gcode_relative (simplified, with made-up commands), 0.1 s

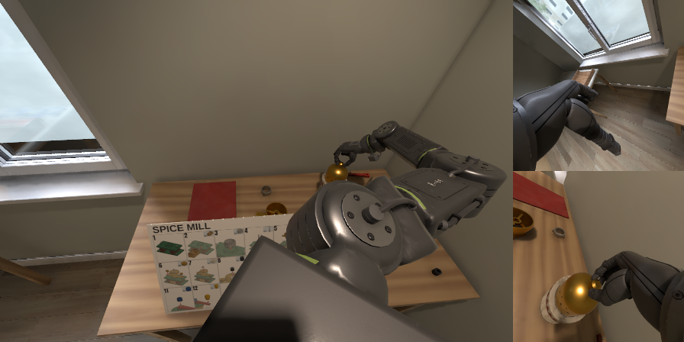R 105 -731 1043, 2 0 -100, 98 -18 2, 12, tips 13 28 104, 20 53 105, 5 53 104, -8 36 47, -18 35 43. L 462 225 1388, 0 0 -100, -100 0 0, 81, tips 13 10 103, 18 -89 104, 3 -90 105, -11 -90 102, -24 -88 86. Base. Head -59 46. Camera 93 -71 1583, 36 -60 -72, -85 -52 0

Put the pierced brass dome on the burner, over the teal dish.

T1 G91 G1 X0.0 Y0.0 Z0.0 A0.0 B0.0 C0.0 S0.0
